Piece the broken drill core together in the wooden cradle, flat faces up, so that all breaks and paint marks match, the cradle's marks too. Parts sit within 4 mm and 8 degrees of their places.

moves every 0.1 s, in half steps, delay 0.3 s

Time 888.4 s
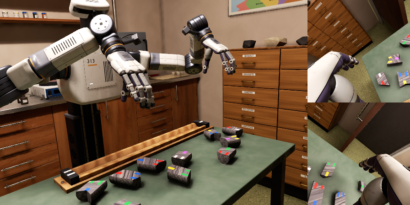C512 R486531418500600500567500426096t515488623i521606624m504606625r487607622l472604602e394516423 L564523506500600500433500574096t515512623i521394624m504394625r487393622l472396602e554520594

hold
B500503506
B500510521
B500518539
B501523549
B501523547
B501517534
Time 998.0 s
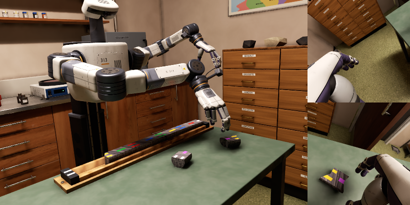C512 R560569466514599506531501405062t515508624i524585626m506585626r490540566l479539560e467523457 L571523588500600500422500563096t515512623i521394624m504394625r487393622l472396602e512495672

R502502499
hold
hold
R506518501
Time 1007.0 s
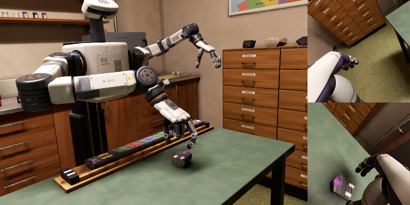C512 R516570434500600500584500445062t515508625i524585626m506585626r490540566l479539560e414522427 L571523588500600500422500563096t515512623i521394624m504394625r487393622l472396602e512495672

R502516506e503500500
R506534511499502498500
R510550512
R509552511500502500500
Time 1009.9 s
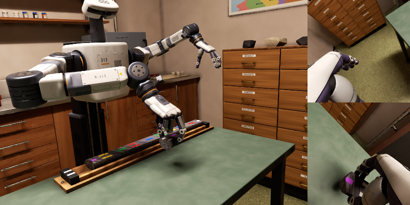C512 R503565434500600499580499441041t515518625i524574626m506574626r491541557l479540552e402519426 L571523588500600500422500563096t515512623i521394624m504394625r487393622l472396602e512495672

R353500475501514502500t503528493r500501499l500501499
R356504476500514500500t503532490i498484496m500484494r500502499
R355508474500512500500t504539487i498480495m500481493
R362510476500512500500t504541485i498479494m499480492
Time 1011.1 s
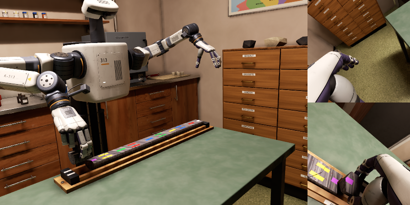C512 R441568423501600500568500426041t515518624i524574626m507574625r490543556l478542551e342504451 L571523588500600500422500563096t515512623i521394624m504394625r487393622l472396602e512495672

Rm499486496
R502504499501502502500t502529492
R503512497t503533490i498483496m500484494
R504520499t503536488i498481495m500482493
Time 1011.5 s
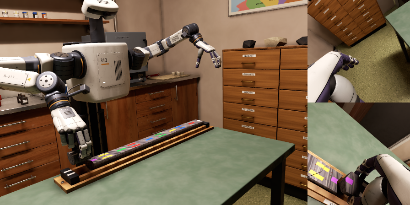C512 R441568423500600500568500426041t515517624i524574626m506574626r490543556l478542551e342504450 L571523588500600500422500563096t515512623i521394624m504394625r487393622l472396602e512495672

R503520500498500501500t504540486i498479494m499480492
R503516503t504541485m499479492
R503508503
R503508503t504540486m500480493
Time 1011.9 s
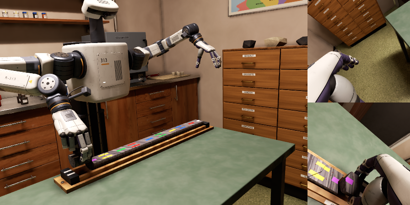C512 R441571422500600500567501426041t515518624i524574626m506574625r490543556l478542551e344505449 L571523588500600500422500563096t515512623i521394624m504394625r487393622l472396602e512495672

R501510502t503538487i498480495m499481493
R500516500t503536489i498482496m499482494
R500518500t503533490i498483496m499483494
R500520500t502531491i499484496m499484495
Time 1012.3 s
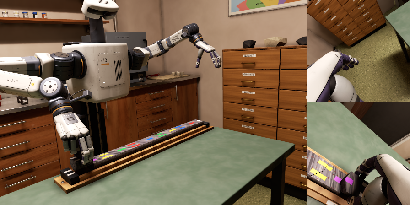C512 R442574423499600500567500426041t515518624i524574625m507574625r490543556l478542551e344505448 L571523588500600500422500563096t515512623i521394624m504394625r487393622l472396602e512495672

R500520500t502530492
R500516500t502529492i499485496m500485495
R500510500
hold
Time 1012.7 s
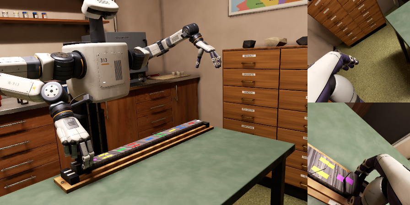C512 R442578423499600500567500426041t515518624i524574626m506574626r490543556l478542551e345506447 L571523588500600500422500563096t515512623i521394624m504394625r487393622l472396602e512495672

Rt502534490i498483496m499483494
Rt503538488i498481496m499481494
Rt503539487i498481495m499481493
hold
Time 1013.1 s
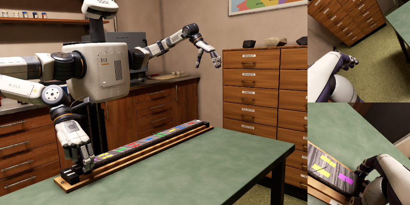C512 R442579423499600500567500426041t515517624i524573625m507574626r490543556l478542551e346506447 L571523588500600500422500563096t515512623i521394624m504394625r487393622l472396602e512495672

R500500500t502520496i499490498m499490497
Rt501500500i499500500m499500500
Rt500498500i500502500m500502500
Rt500496500i500504500m500504500
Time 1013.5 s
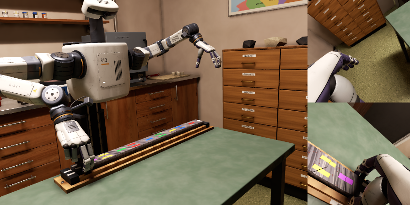C512 R442579423499600500567500426041t514517624i525573625m507574626r490543556l478542551e346506447 L571523588500600500422500563096t515512623i521394624m504394625r487393622l472396602e512495672

Rt500492500i500510500m500510500r500499502l500499501
Rt500491500i500511500m500510500r500496504l501498505
Rt500495500i500507500r500499505l500499504
Rt500499500m500502500r500499503l501498504
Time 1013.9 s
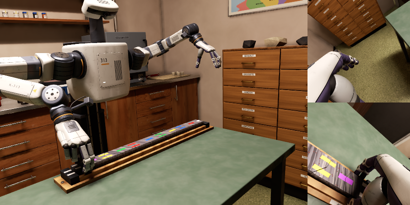C512 R442579423499600500567500426051t515512624i524578626m507579626r490543556l478541551e346506447 L571523588500600500422500563096t515512623i521394624m504394625r487393622l472396602e512495672

R500494500i499500500r500501504l500499504
R498484501t500501500l501499504
R498462501r500501503l500501503
R500436500r500500502l500500502
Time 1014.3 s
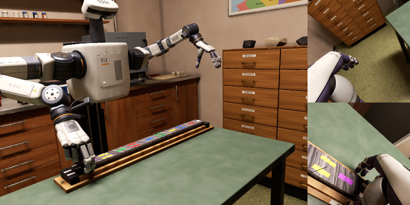C512 R442579423499600500567500426063t514507624i524585626m507585626r490541561l479539556e346506447 L571523588500600500422500563096t515512623i521394624m504394625r487393622l472396602e512495672

R502416499l500500501
R500412500r500499501
R501416502r500499501
R500418500502500499500
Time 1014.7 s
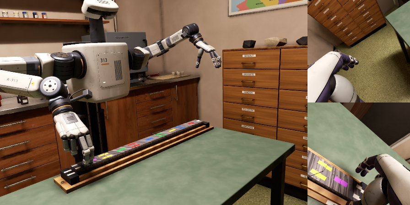C512 R442568423499600500567500426063t514508624i523585626m506585626r490541565l478539559e343505449 L571523588500600500422500563096t515512623i521394624m504394625r487393622l472396602e512495672

R500422500e494508502
R499428498
R500442500
R500462500500500500500
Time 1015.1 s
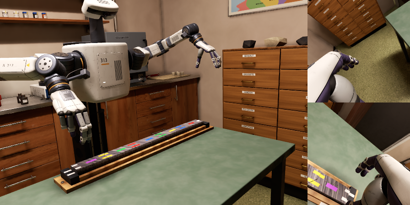C512 R442552423500600500567500426063t514508624i523585626m506585626r490540566l478539559e342504451 L571523588500600500422500563096t515512623i521394624m504394625r487393622l472396602e512495672

R502482499
R502494499
hold
hold
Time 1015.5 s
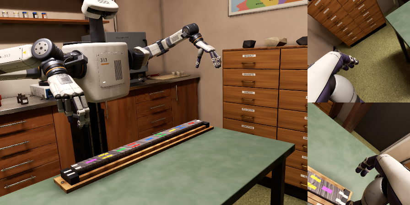C512 R442544423500600500567500426063t514508624i523585626m506585626r490540566l478539559e342505450 L571523588500600500422500563096t515512623i521394624m504394625r487393622l472396602e512495672

R505502506
R514504514
R539512532
R563520552
R587528571
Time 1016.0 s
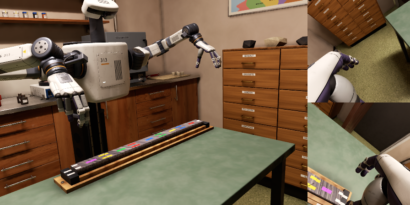C512 R442544423500600500567500426063t514508624i523585626m506585626r490540566l478539559e343505449 L571523588500600500422500563096t515512623i521394624m504394625r487393622l472396602e512495672

R597530581
R605530590
R605530590e659534432
R604530593e670530446
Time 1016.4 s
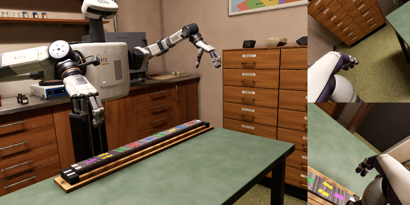C512 R455548434500600500567500426063t514508624i523585626m506585626r490540566l478539559e359509437 L571523588500600500422500563096t515512623i521394624m504394625r487393622l472396602e512495672

R602528590
R599530592
R601530595500498500500
R600530597
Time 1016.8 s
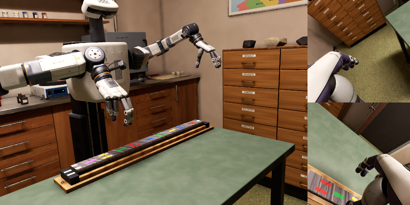C512 R475553451500600500567500426063t514508624i523585626m506585626r490540566l478539559e390516426 L571523588500600500422500563096t515512623i521394624m504394625r487393622l472396602e512494672

R600530597e660530532
R597530596e652522547
R594530596e641514555
R586528590e624494557
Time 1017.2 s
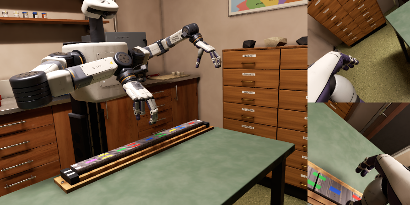C512 R494559469500600500567500426063t514508624i523585626m506585626r490540566l478539559e423523429 L571523588500600500422500563096t515512623i521394624m504394625r487393622l472396602e512494672

R572524575e597490552
R549516550e562494537
R526510528e533500522
R510504510e512502508
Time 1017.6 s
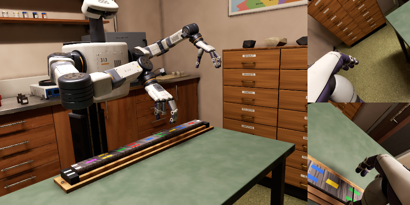C512 R511565487500600500567500426063t514508624i523585626m506585626r490540566l478539559e447523439 L571523588500600500422500563096t515512623i521394624m504394625r487393622l472396602e512494672

hold
R500500500
hold
hold
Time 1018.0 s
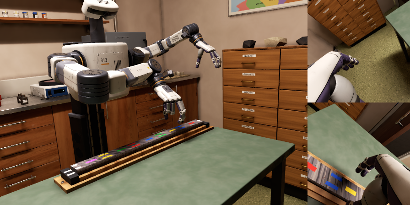C512 R517566492500600500567500426063t514508624i523585626m506585626r490540566l478539559e452523442 L571523588500600500422500563096t515512623i521394624m504394625r487393622l472396602e512495672

hold
R505516503
R509536508
R512552511
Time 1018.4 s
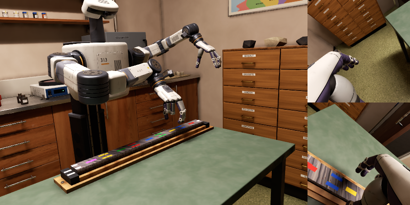C512 R516567492500600500568500426063t514508624i523585626m506585626r490540566l478539559e452523442 L571523588500600500422500563096t515512623i521394624m504394625r487393622l472396602e512494672

R512552511
R508544506
R503532503
R500520500
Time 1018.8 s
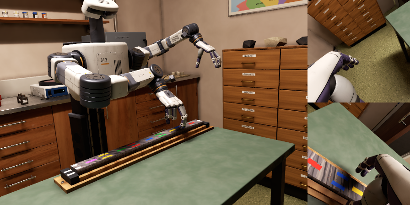C512 R518575494500600500568500426063t514508624i523585626m506585626r490540566l478539559e453528444 L571523588500600500422500563096t515512623i521394624m504394625r487393622l472396602e512494672

hold
hold
hold
Rt501506500i500495500m500494500
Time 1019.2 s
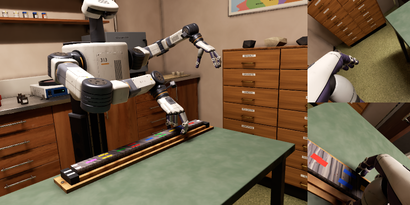C512 R519579494500600500568500426063t514508624i523585626m506585626r490540566l478539559e453530445 L571523588500600500422500563096t515512623i521394624m504394625r487393622l472396602e512494672

Rt501512500i500489500m500488500
Ri500489500m500487500
Rt500511500i500489500m500494500
Rt500499500i500499500m500498499
Rt501516497i499492498m499491497r500500499l501500499
R498500501t503532491i499484496m499483494r500500497l501500497
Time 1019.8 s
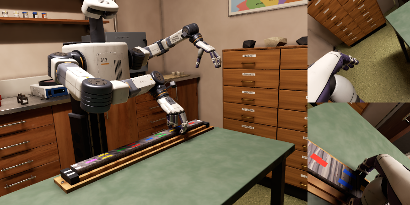C512 R519579494500600500567500426045t515517625i523576626m507576626r490540566l478539559e452530445 L571523588500600500422500563096t515512623i521394624m504394625r487393622l472396602e512494672

Rt504544483i498478494m499477491
Ri498478494r500500497l501500497
R500498500t504544483i498475493m499475491r500500497l501501497
R499498498t504543483
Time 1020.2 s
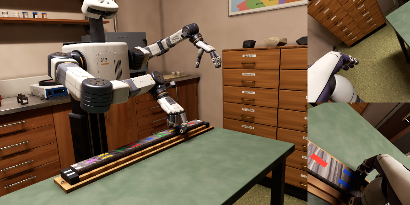C512 R519579494500600500568500426042t515518624i524575625m506575626r490540564l479539558e452530445 L571523588500600500422500563096t515512623i521394624m504394625r487393622l472396602e512494672

Rr500500497l500500498
R499498498t504541485i497478494m499477492l500500498
Rt503537487i497480495m500479493r500501497l500500498
R499500498t502534490i498482496m500481494l500501498
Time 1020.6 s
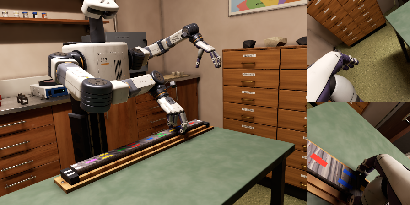C512 R519579494500600500568500426041t516519625i524574625m506574626r490540560l479540554e452530445 L571523588500600500422500563096t515512623i521394624m504394625r487393622l472396602e512494672

Rt502531490i499483496m500482494
Rt502530491i499484496m499483494r499501499l500501499
Rt502528492i498484497m499484495r499501499l500501499
Rt502531491i498483496m499483494
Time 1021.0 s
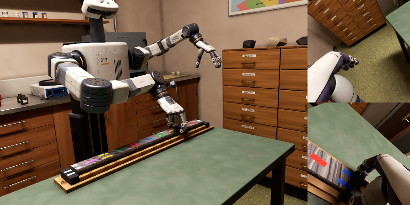C512 R519579494500600500568500426041t516518625i524575625m507575626r491541557l479540552e452530445 L571523588500600500422500563096t515512623i521394624m504394625r487393622l472396602e512494672

Rt503535489i498481496m499481494r500501499l500501499
Rt501519496i499490498m500490497
Rt500499500i501500500m501500500r500500501l500499500
Rt500498500i500502500m500502500r500499501l500499501
Rt500496500i500504500m500504500
R498500501t500490500i500510500m499510500r500499502l501500501
Ri500511500m500511500l501499503
